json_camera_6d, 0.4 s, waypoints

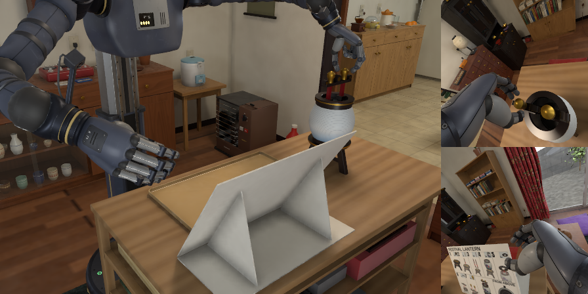R -97 9 685, 73 25 64, 56 34 -76, 34, tips 15 23 125, 21 71 125, 4 71 125, -12 72 122, -28 74 109. L 392 -248 1248, -1 91 41, -97 -10 20, 32, tips 15 -23 124, 24 -70 125, 6 -70 125, -10 -41 66, -22 -39 60. Base. Camera 618, 1 -91 -41
{"right": {"position": [-0.097, 0.009, 0.685], "rotation": [0.404, -0.908, -0.110, 0.557, 0.339, -0.758], "gripper": 0.034, "thumb": [0.015, 0.023, 0.125], "index": [0.021, 0.071, 0.125], "middle": [0.004, 0.071, 0.125], "ring": [-0.012, 0.072, 0.122], "little": [-0.028, 0.074, 0.109]}, "left": {"position": [0.392, -0.248, 1.248], "rotation": [-0.229, 0.393, -0.891, -0.973, -0.105, 0.204], "gripper": 0.032, "thumb": [0.015, -0.023, 0.124], "index": [0.024, -0.070, 0.125], "middle": [0.006, -0.070, 0.125], "ring": [-0.010, -0.041, 0.066], "little": [-0.022, -0.039, 0.060]}, "base": [0.000, 0.000, 0.000]}

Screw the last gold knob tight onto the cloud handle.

{"right": {"position": [-0.097, 0.009, 0.685], "rotation": [0.404, -0.908, -0.110, 0.557, 0.339, -0.758], "gripper": 0.034, "thumb": [0.015, 0.022, 0.125], "index": [0.021, 0.071, 0.125], "middle": [0.004, 0.071, 0.125], "ring": [-0.012, 0.072, 0.122], "little": [-0.027, 0.074, 0.109]}, "left": {"position": [0.393, -0.248, 1.247], "rotation": [0.620, 0.329, -0.712, -0.784, 0.247, -0.569], "gripper": 0.033, "thumb": [0.015, -0.023, 0.125], "index": [0.024, -0.071, 0.125], "middle": [0.006, -0.070, 0.126], "ring": [-0.010, -0.041, 0.066], "little": [-0.021, -0.039, 0.059]}, "base": [0.000, 0.000, 0.000]}
